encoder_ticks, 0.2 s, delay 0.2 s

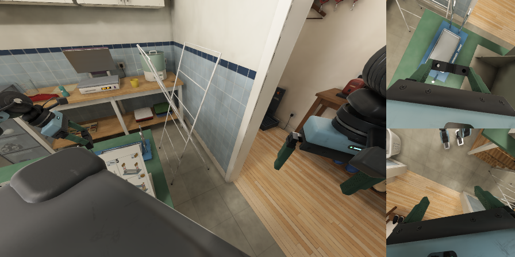R joints 101 29 -63 116 -76 114 -90, 346 -116 1193, 0 0 -100, 0 100 0, 110. L joints 99 119 -90 99 -67 69 -51, 252 640 1062, 43 -23 -87, -46 -89 1, 82. Torso joints 506. Base. Head 27 40. Camera 105 39 1441, 68 35 -64, 45 -89 0
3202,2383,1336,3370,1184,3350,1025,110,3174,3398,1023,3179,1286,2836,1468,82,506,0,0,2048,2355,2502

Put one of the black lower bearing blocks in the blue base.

3208,2383,1339,3371,1187,3352,1028,110,3163,3246,1040,3159,1270,2817,1513,70,504,0,0,2048,2355,2502
